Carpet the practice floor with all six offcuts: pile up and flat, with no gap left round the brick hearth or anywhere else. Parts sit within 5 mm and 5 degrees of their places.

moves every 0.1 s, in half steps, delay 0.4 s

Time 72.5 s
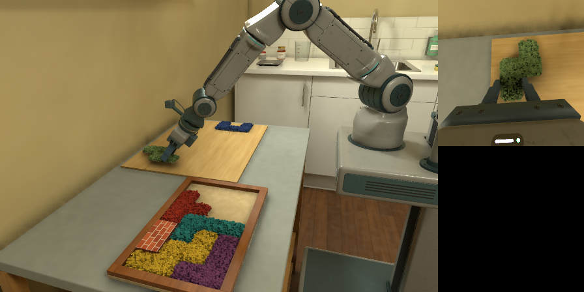C524 R454606484443581516528500596047e548497463

R566498407
R566500407
R564500410500502500500
R564502410
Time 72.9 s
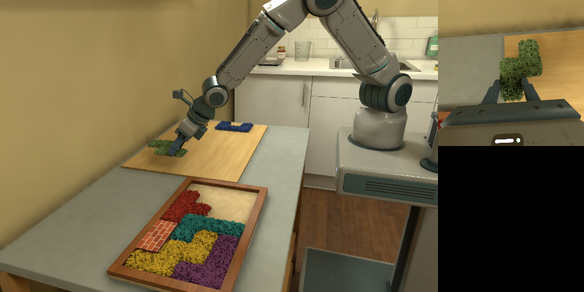C524 R465599469444581516528500596047e560490450

R566502407
R566500407
R566500407
R562506412502500502500
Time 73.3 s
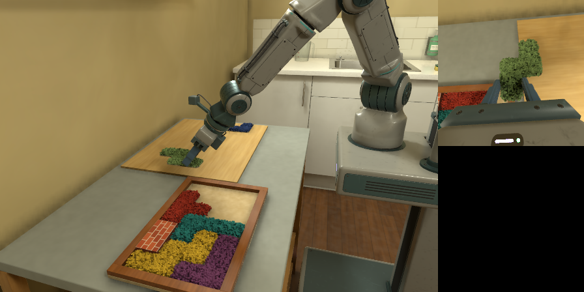C524 R478599450444581517528500596047e573490433

R559512418
R539524444
R519530472
R503526494
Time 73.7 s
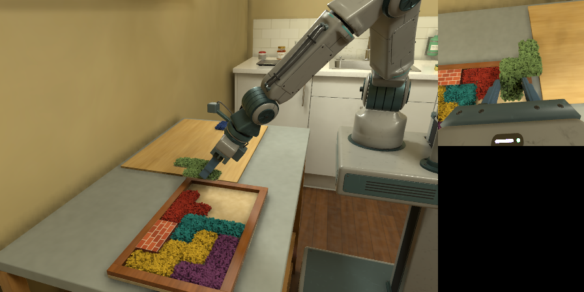C524 R491600432443581517529500596047e588492419

R502512498
hold
hold
hold
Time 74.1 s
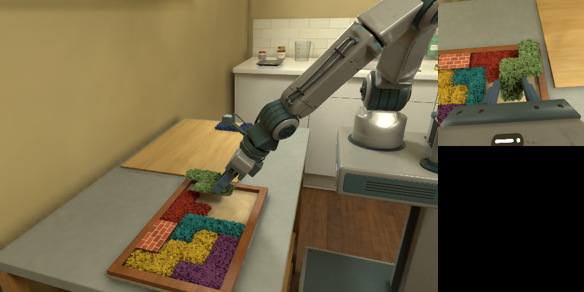C524 R497605424443580518529499596047e594497412

R504508500
R506518499498500498500
R506524499
R504522502
R502520502
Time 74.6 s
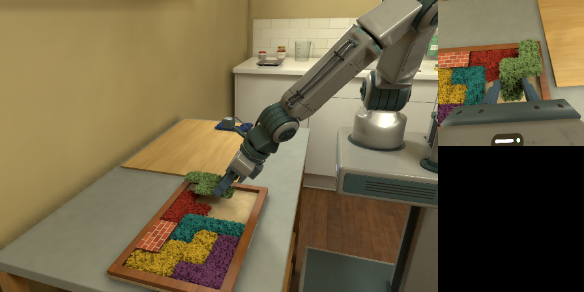C524 R497605424443580518529499596047e593497412

R500518500
R498516500
R498514500
R500510500
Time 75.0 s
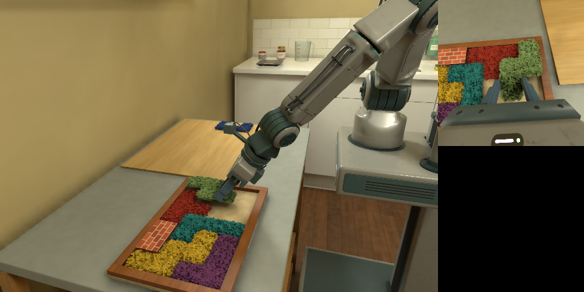C524 R498609424444581517529500596047e591499411

R500508500
hold
hold
hold
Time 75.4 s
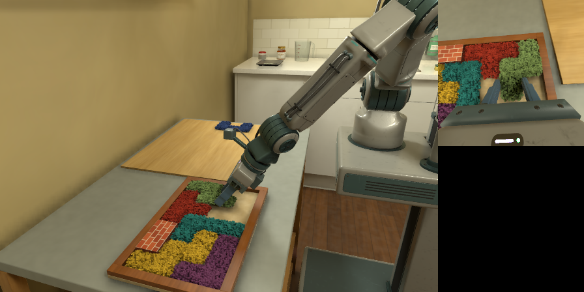C524 R498613424444581517529500596047e590501410

R500500500500500500511
hold
hold
hold
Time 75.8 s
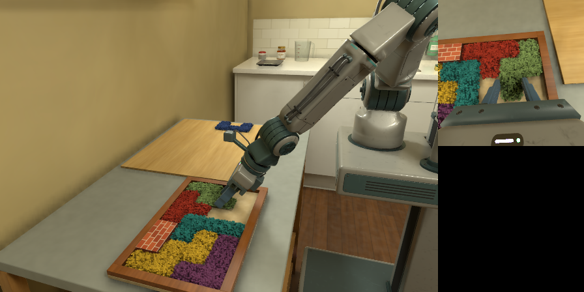C524 R498613424444581517529500596047e590501410

R500486502
R500464502
R502442518500500500515
R507430548
R510440581
